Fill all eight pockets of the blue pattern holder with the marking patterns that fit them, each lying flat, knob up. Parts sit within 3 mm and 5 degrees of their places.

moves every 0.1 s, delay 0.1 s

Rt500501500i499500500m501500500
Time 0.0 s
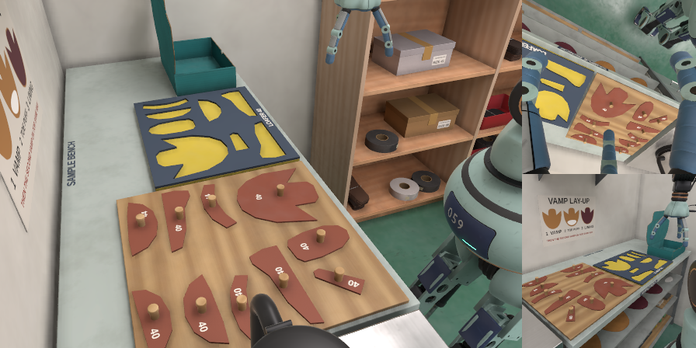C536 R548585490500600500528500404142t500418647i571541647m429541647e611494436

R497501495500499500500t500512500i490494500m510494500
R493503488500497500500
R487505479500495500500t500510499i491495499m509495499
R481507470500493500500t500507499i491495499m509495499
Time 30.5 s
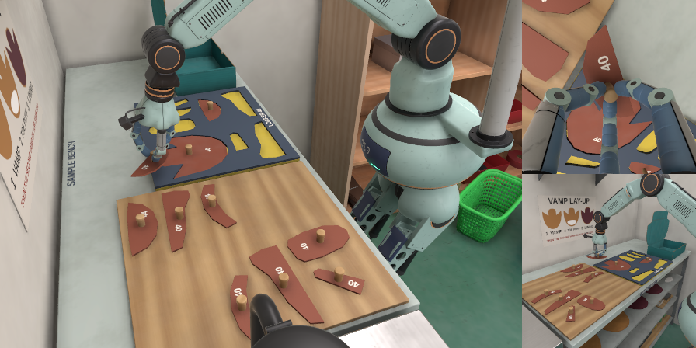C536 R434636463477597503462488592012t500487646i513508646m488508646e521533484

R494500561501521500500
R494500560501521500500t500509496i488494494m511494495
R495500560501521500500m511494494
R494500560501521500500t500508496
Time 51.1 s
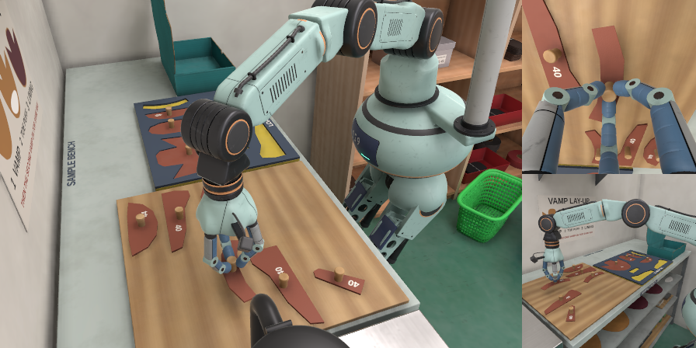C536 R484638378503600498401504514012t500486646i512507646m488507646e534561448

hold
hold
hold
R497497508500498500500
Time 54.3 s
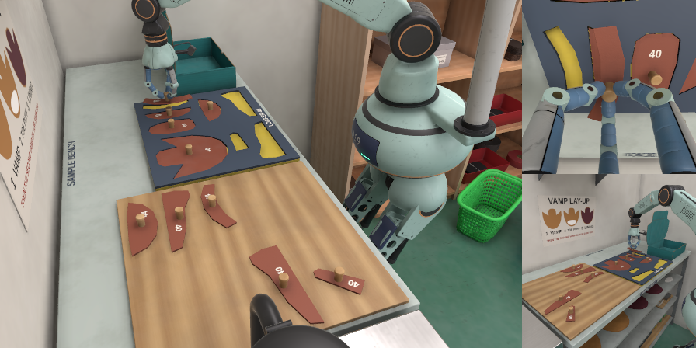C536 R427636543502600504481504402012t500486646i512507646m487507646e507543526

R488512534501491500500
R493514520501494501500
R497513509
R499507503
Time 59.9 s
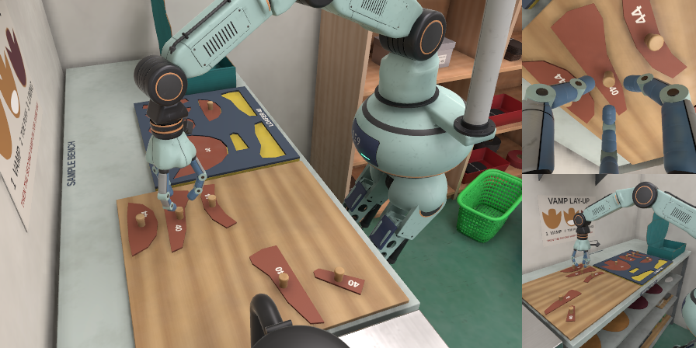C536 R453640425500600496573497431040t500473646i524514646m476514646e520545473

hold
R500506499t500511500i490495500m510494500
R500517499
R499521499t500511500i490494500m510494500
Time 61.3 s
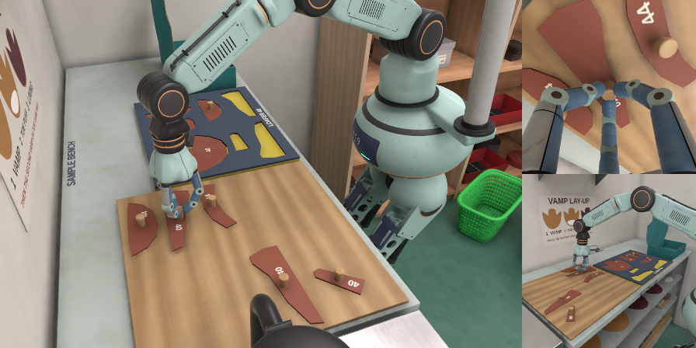C536 R453646424500600496573497431011t500486645i511507645m489506645e519548472

R500473500i478486484
R500478500
R500489500m522487484
Rt500518490i478486485
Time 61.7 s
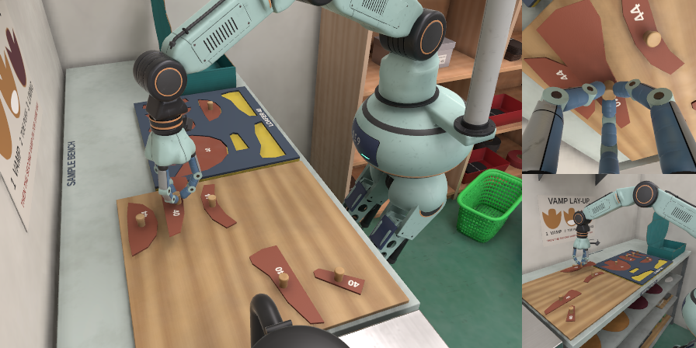C536 R453637424499600496573497431011t500486645i512507645m489506645e520544473

hold
hold
R503498504500505500500
R505495509500511500500i479487485m521487485
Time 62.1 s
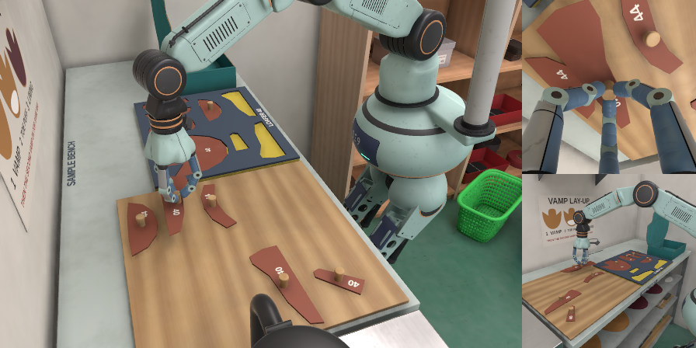C536 R453637425500600496571497429011t500486645i512507645m489507645e521543474

R508494515500517500500
R512497521500522500500
R515498526500528500500
R516499530501532499500
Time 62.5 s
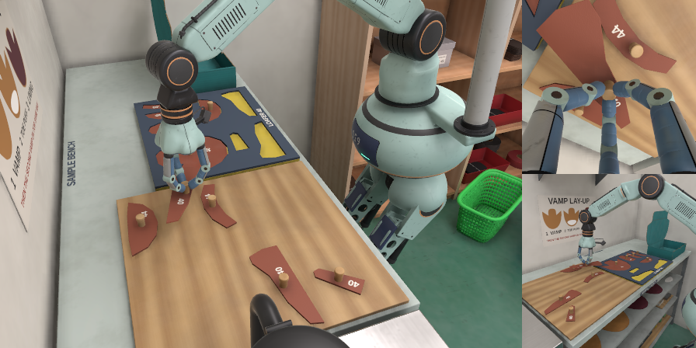C536 R458635433498600496543497410011t500486645i512507645m489507645e525533479

R517499531501534499500
R517500531500535500500
R518500532500535500500
R518499532501535499500t500517490i480487486m520487486
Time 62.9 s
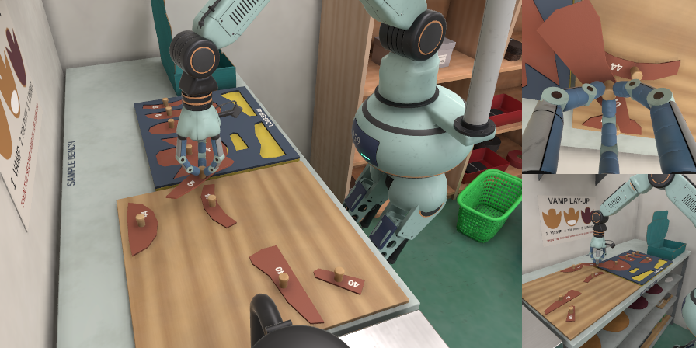C536 R465635446496600497498497400011t500486645i512507645m489506645e528525484

R517499531501535499500
R518500531501535499500
R518500531501535500500
R517500531501534500500
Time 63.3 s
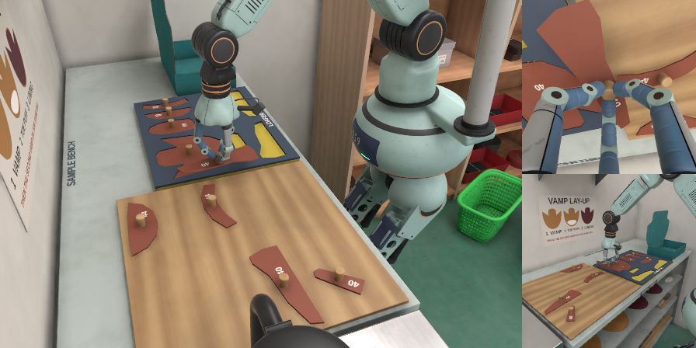C536 R473635461496600500442497419011t500486645i512507645m489506645e535516492

R517500531500535499500
R517500531500535499500
R517500531501535499500
R517499531501535499500
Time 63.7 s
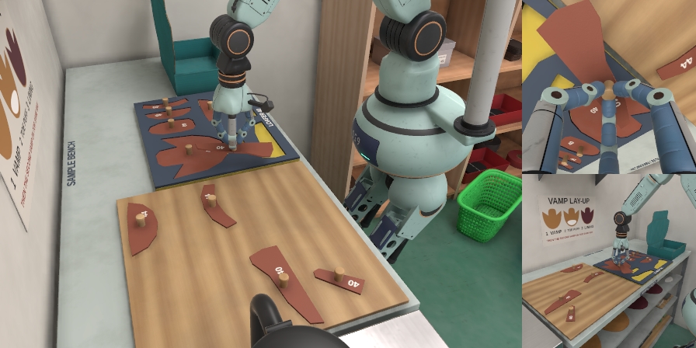C536 R480635473497600501412497453011t500486645i512507645m489506645e538511497

R517499531500535500500
R518500531500534500500
R518500531501535499500
R517500531501534499500
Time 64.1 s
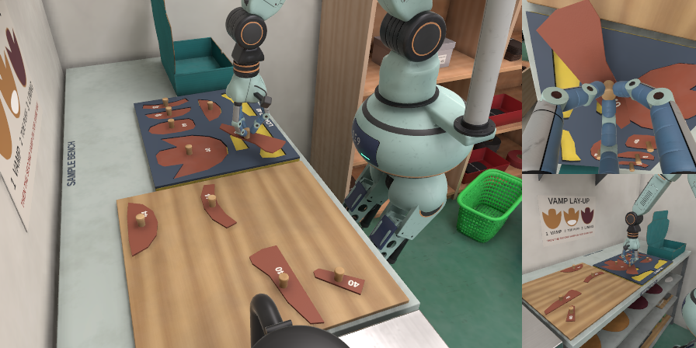C536 R488635487498600502400498505011t500486645i512507645m489506645e543507503

R516502530500533500500
R515504528500532500500
R513508523501527499500
R510511517501520500500
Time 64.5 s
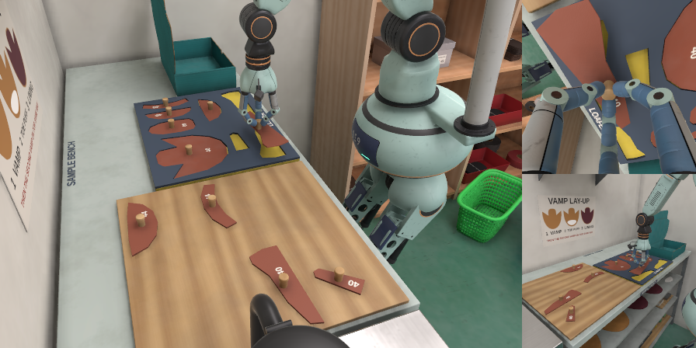C536 R495637500500600503415498553011t500486645i512507645m489506645e546504508

R506513511500512500500
R503513506500505500500
R501508502500502500500
hold
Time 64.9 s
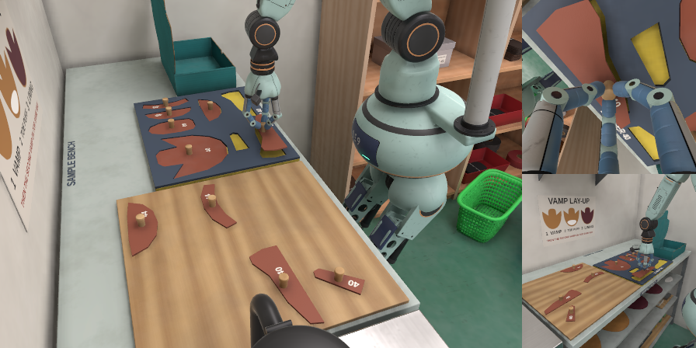C536 R497642505500600503425499566011t500486645i512507645m489506645e543506509

hold
R499505500
R498511500
R498511500499501501500
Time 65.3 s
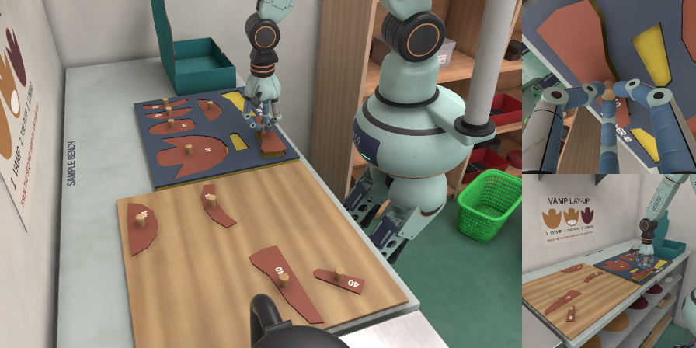C536 R497645505500600503425499566011t500486645i512507645m489506645e541507509

R499508499
R500507500500500500500
R500506500
hold
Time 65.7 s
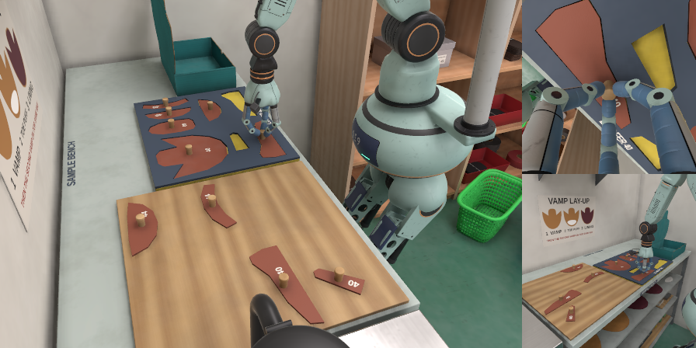C536 R497648504500600502425499566011t500486645i512507645m489506645e538509509

hold
Rt500518490i480486486
hold
Rt500514493i485489490m515490490
Rt500505498i494496497m505496497
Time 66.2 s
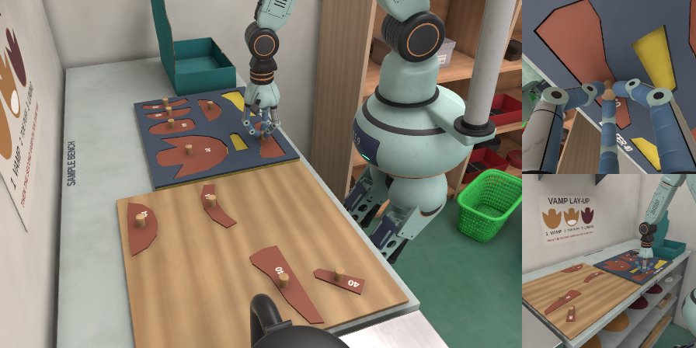C536 R497648504500600502425499566011t500486645i512507645m489506645e538509509

Rt500499500i501501500m499500500
Rt500497500i502502500m497502500
Rt500496500i504503500m496502500
Rt500488500i511506500m489507500
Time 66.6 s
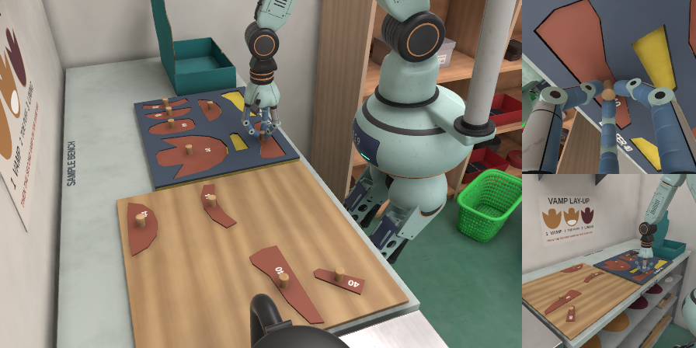C536 R497648504500600502425499566016t500483646i514508645m486508645e538509509

Rt500490500i510505501m490506501
hold
hold
Rt500499501
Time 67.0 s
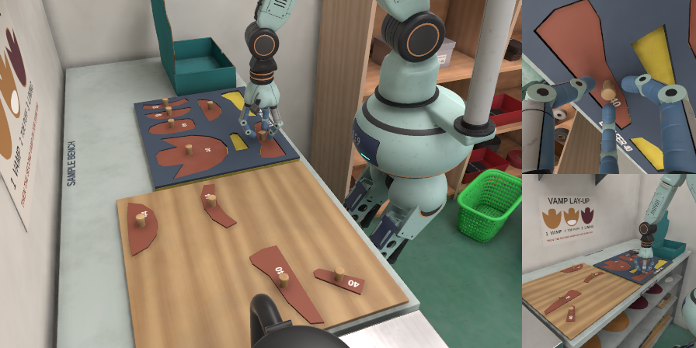C536 R497648504500600502425499566039t500473646i524513646m476514646e538509509

R500499500
R501492498500499500500
R502483494500498500500
R505478484500495500500
R508477472500490500500
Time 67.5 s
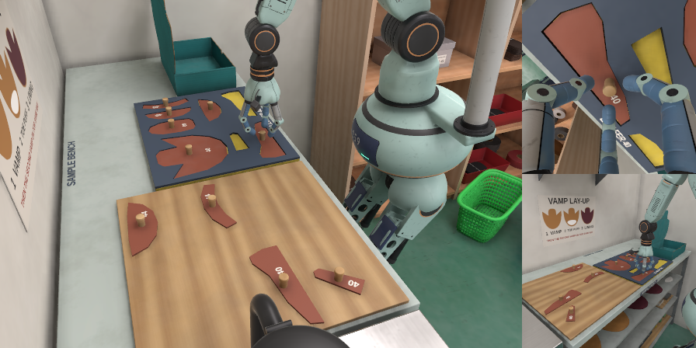C536 R497643502500600502424498564039t500472647i524513646m476514646e544505508

R512483457500485500500
R515490446499481499500
R516496442499480499500
R516499440499479500500
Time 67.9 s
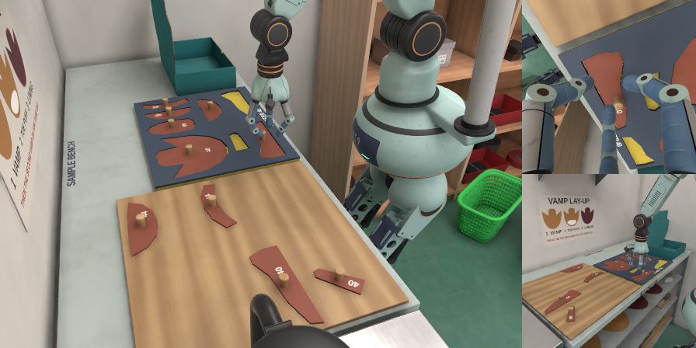C536 R502637486499600502412498548039t500472647i524513646m476514646e550503504

R517500440499479499500
R517500440499479499500
R517501440499480499500
R517501440499480499500
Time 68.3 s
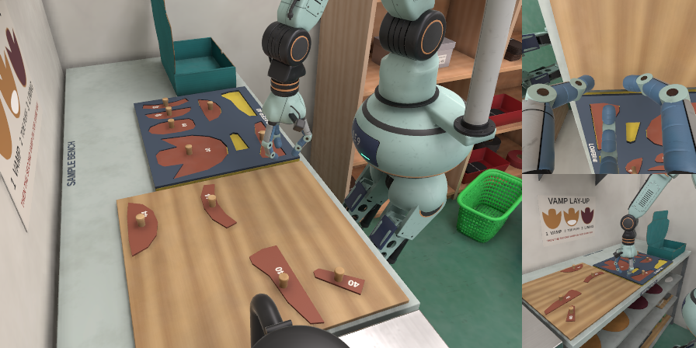C536 R509636459499600502402498518039t500472647i524513646m476514646e551505493

R517501440499479499500
R517501440499479499500
R516501440498479499500
R516501439498479500500
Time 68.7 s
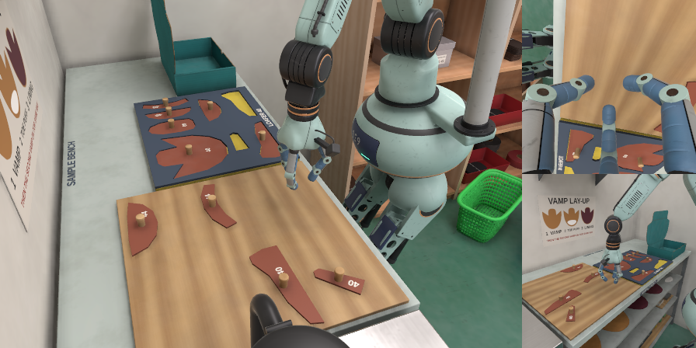C536 R518636429499600502402500483039t500472647i524513646m476514646e553511477

R516501440499479500500
R517501441499479499500
R516501441499480499500
R515503444499481500500
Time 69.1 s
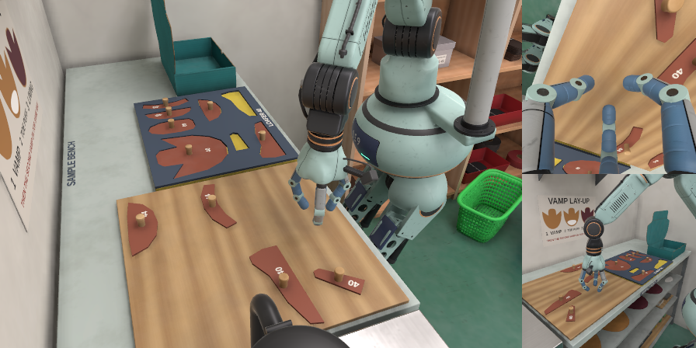C536 R525636403500600501412500452039t500472647i524513646m476514646e555520462

R513505454499484500500
R510507464499488499500
R506509477499492499500
R503510487499496500500
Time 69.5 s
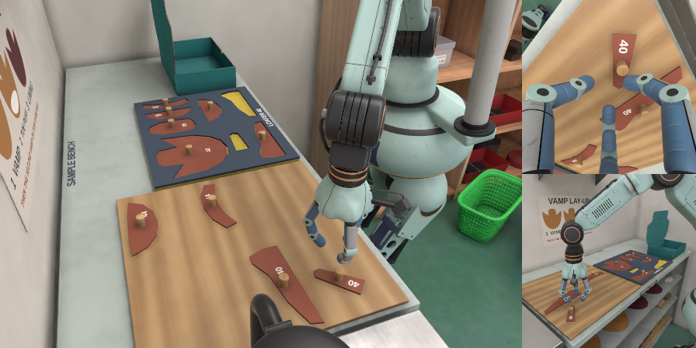C536 R531639384500600501425501434039t500472647i524513646m476514646e556530452

R502506495499498500500
R501502499
hold
hold
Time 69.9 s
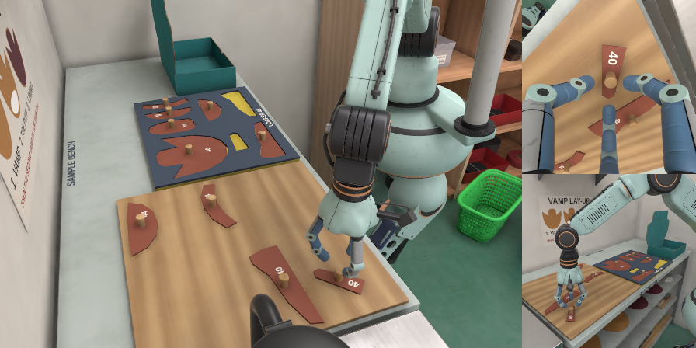C536 R531641382500600500426500432039t500472647i524513646m476514646e556531451

R499511499t500513500i490495501m509495501
R500522497500500501500
R500521498t500509500i490494500m510494500
R500513499t500505499
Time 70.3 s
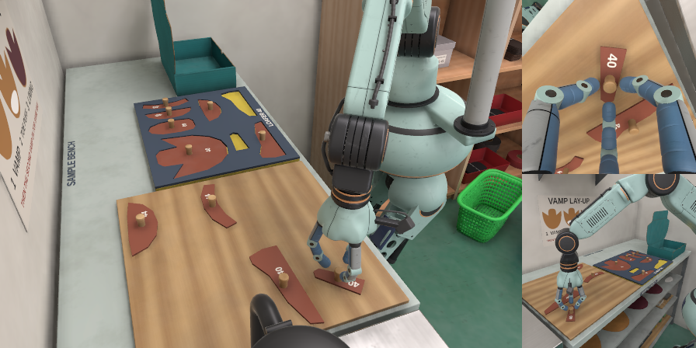C536 R531647381500600500426500432021t500483647i517510648m483510647e556535449

R500506500t500504499i495497498m504498498
R500502500t500508496i491495495m508495495
Rt500510495i488493493m511494493
Rt500508496i490495494m509495495
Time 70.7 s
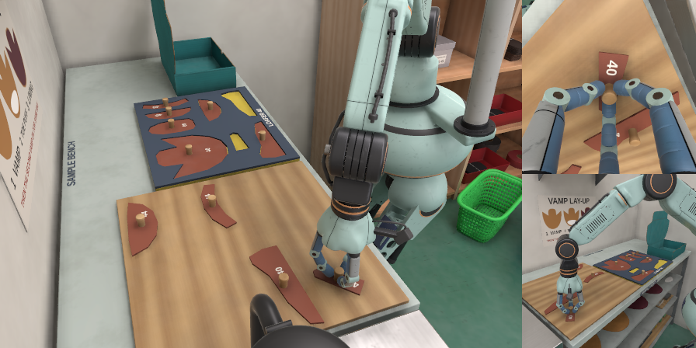C536 R531649381499600500426500432011t500487646i512507646m488507645e555536448

Rt500508496i489494494m510494494
R500498500t500510496i488493493m512493494
R500491500t500510495i487493493m513493493
R500483500
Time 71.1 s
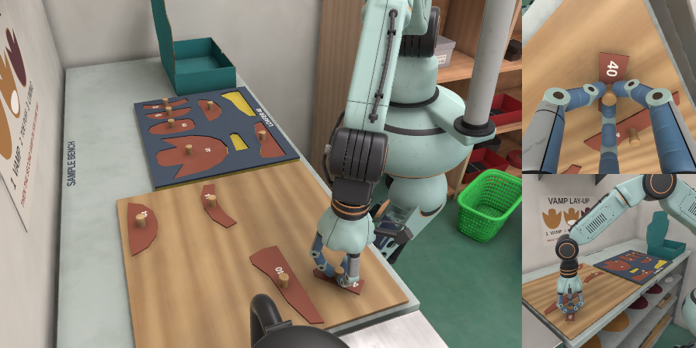C536 R531649381499600500426499432010t500488646i511506645m488507645e556535449

R500476500i488493493m512493493
R500474500t500508496i489494494m511494494
R500483500i490494494m510494495
R500495500
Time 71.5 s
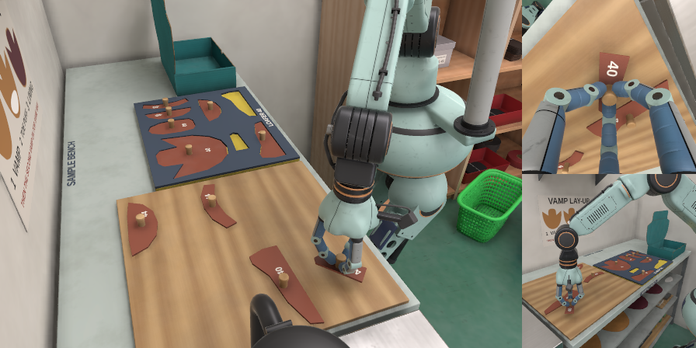C536 R531639381499600500426499432010t500488645i511507645m488507645e557531451

Rt500507497
Ri491494495m510494495
R499500502i491495495m509495495
R497498508500502500500
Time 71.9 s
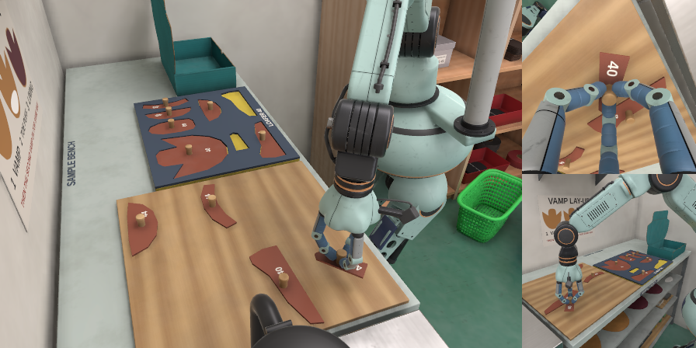C536 R531638381499600500426499432010t500488646i511506645m488507645e557530452

R493496516500503500500t500507497i492496496m508496496
R489496527500505500500t500506497
R485497537500507500500i493496496m507496496
R481498547500509499500m507496497
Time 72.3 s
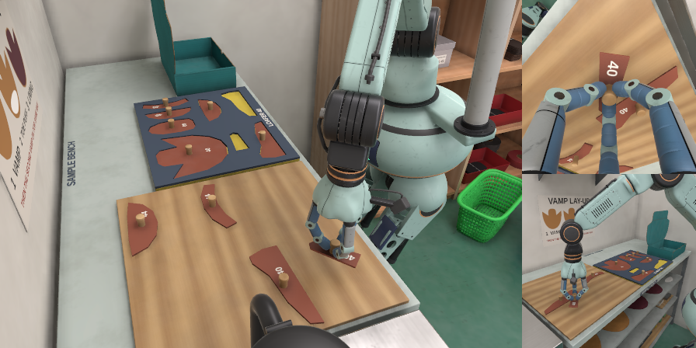C536 R527637390499600500422499437010t500488646i511507646m488507645e555524459

R478499554501510499500
R476500557501511500500
R476500557500511500500
R476500557500510500500
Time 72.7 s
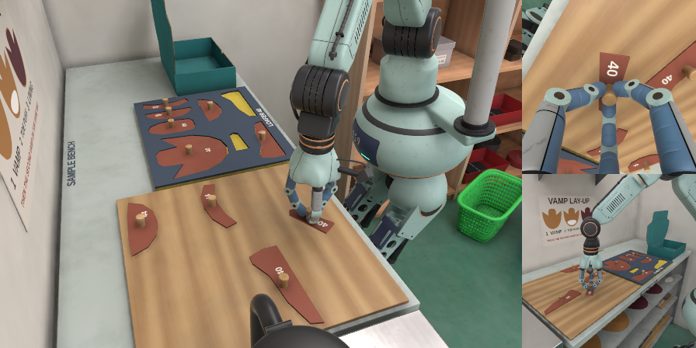C536 R517637414500600499413500450011t500488646i511507646m488507646e551515472

R477500556501510500500
R477500556501511500500
R476499556501511500500
R476499557501511500500t500505497i494496497
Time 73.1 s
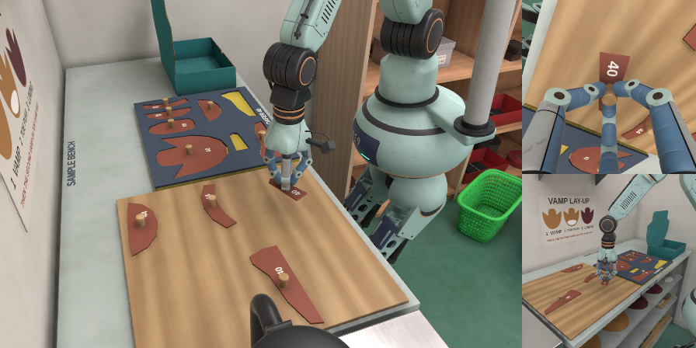C536 R507637439500600499407500464011t500488646i511507646m488507646e548510485

R477500556501511500500
R477500556501511500500
R476500556501510500500t500507497i492496496m509495496
R476500556501510500500t500508496i490495495m510495494
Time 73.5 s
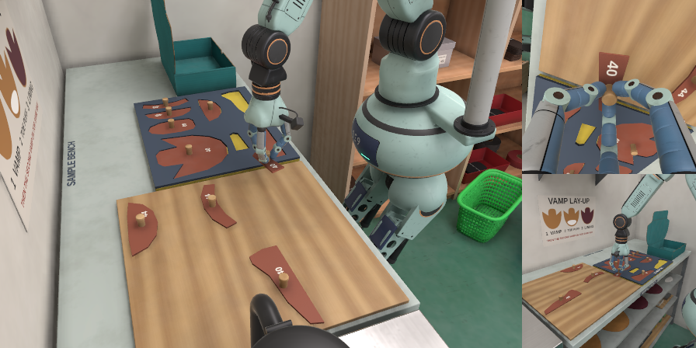C536 R498636461500600499402500479011t500487645i512507646m488507646e545508494

R476501556501511500500m510494494
R476502555500511500500
R477504551500510500500
R482509542501508500500
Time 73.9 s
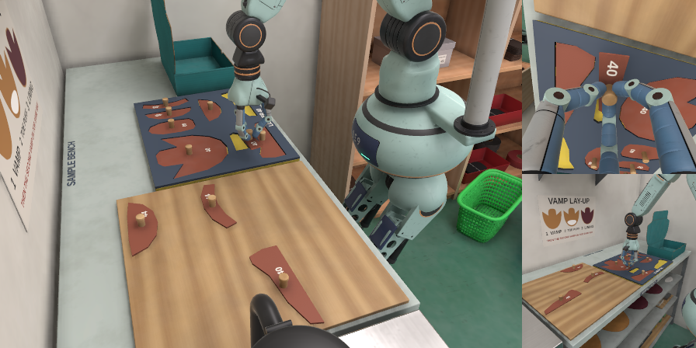C536 R486637489501600498400501497010t500488645i511507646m488507645e540508506

R486512531501506500500t500508496
R491513519
R496513509501502501500
R498508503501501501500
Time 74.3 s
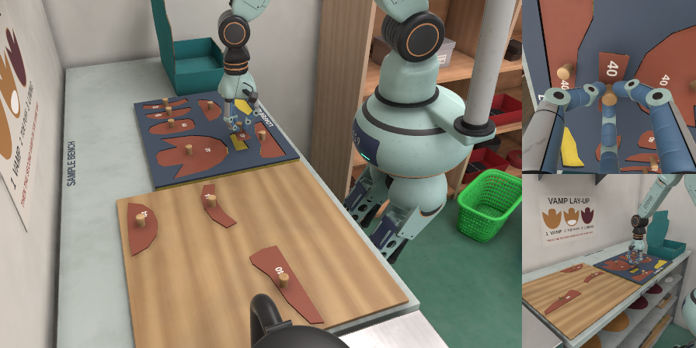C536 R481642501501600498400501504010t500488645i511507646m488507645e534512509

hold
hold
hold
R499506500500500502500
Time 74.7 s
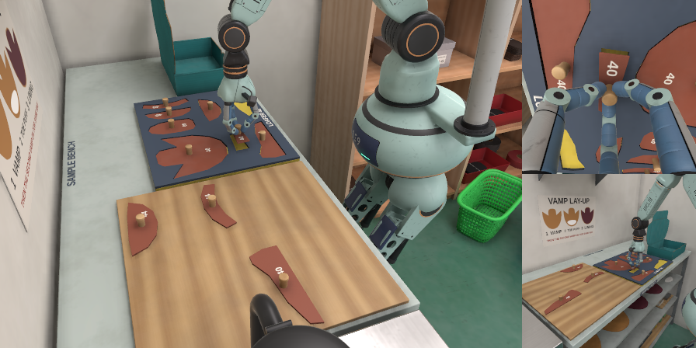C536 R481643502500600499400500505010t500488645i511507646m488507645e534512509

R499512500500500503500
R499512500
R500509501
R500507501
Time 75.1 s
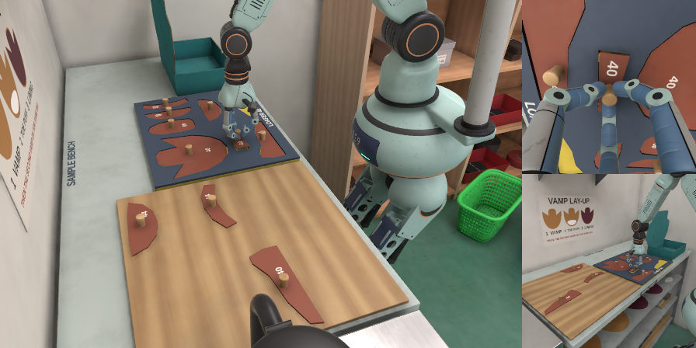C536 R480648502498600499400498505010t500488645i511507646m488507645e532514508

R500505500
R500503500
hold
hold
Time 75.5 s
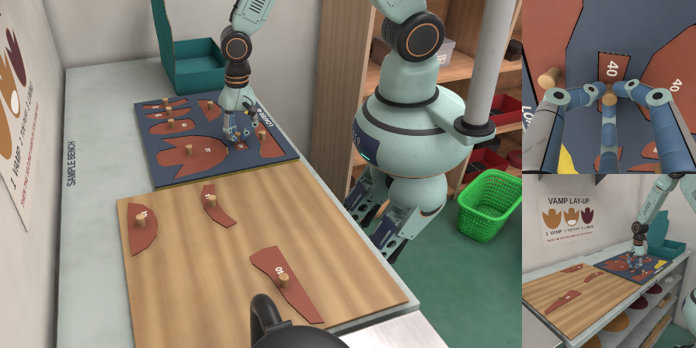C536 R480650502498600499400498505010t500488645i511507646m488507645e530515508

hold
Rt500504498i495497497m505497497
Rt500500501i499500500m501500500
Rt500498500i502501500m498501500
Rt500496500i504502500m497502500
Rt500489500i510505500m491505500
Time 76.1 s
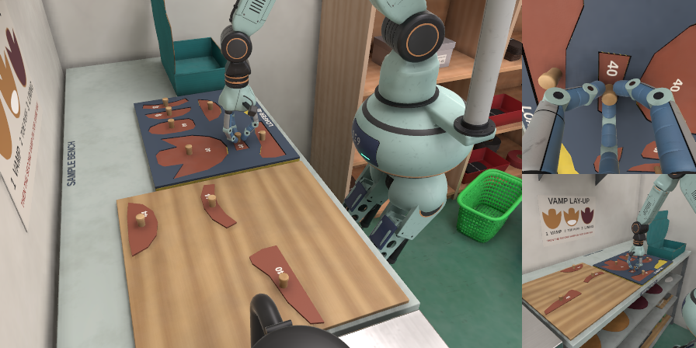C536 R480650502498600499400498505015t500485646i513508646m486508646e530515508

Rt500487500i511506500m489506500
Ri508505501m492504501
Rm496502501
Rt500498501
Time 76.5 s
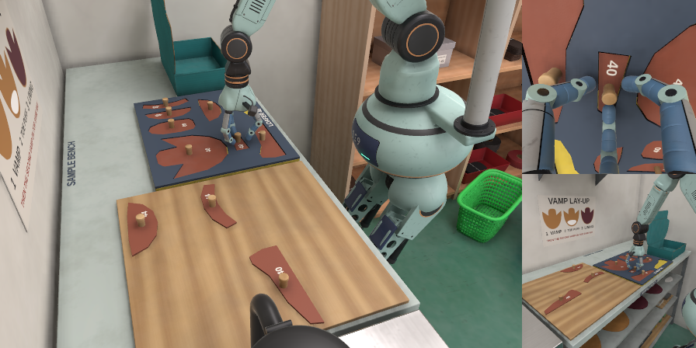C536 R480650502498600499400498505038t500473646i523514647m476514647e530515508

hold
R500495499
R501487497
R502479491
R504474480
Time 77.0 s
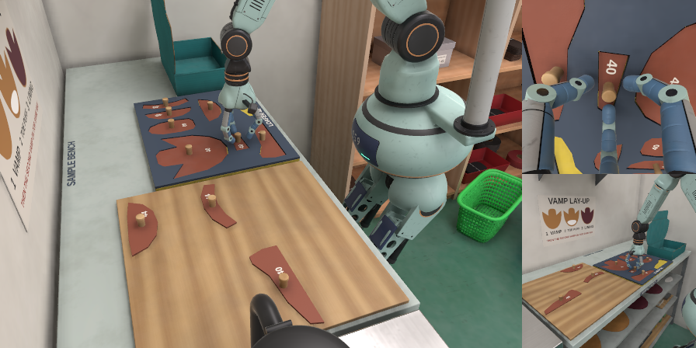C536 R480647501498600499400498505039t500472647i524514647m476514647e532513508

R507476466
R510483452
R511490443
R512496440500500499500
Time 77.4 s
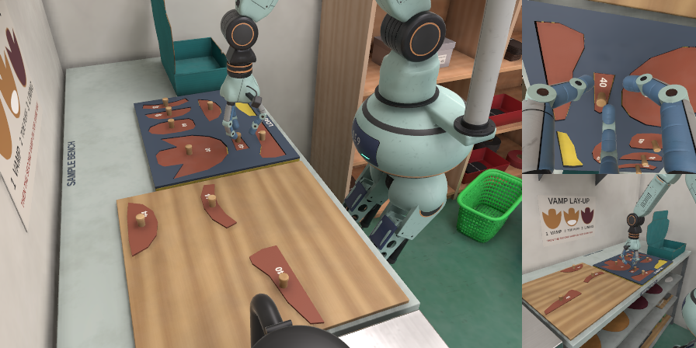C536 R484637487498600499400498505039t500472647i524514647m476514647e540509503

R512499440500499499500
R512500440
R513501439
R513501439
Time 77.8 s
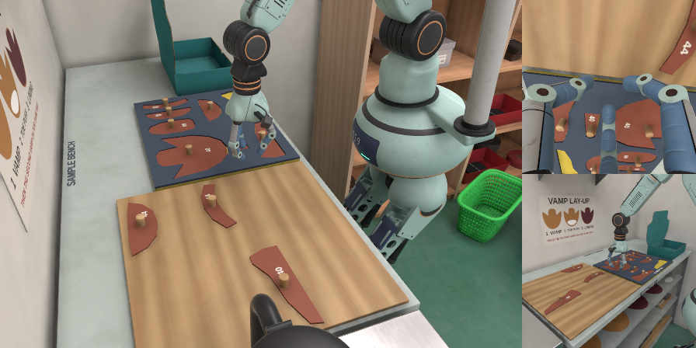C536 R489636460498600500400498504039t500472647i524514647m476514647e542511492

R512500439
R512500439500499499500
R512500439
R512501440
